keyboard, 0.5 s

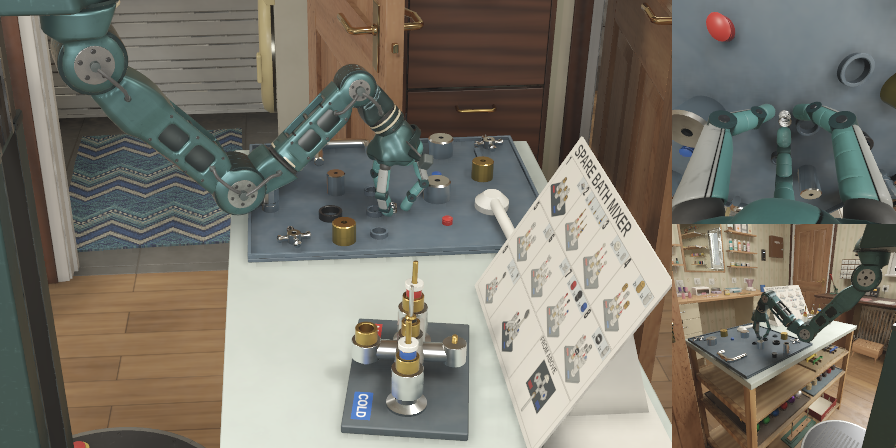R 97 932 1764, 0 100 0, -100 0 -6, 26, tips 0 -21 152, 18 11 152, -18 10 152. Base. Camera 956, 0 48 88, 100 1 0

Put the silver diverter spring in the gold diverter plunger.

> x15 thumb 0 10 0 index -6 -4 0 middle 7 -4 0
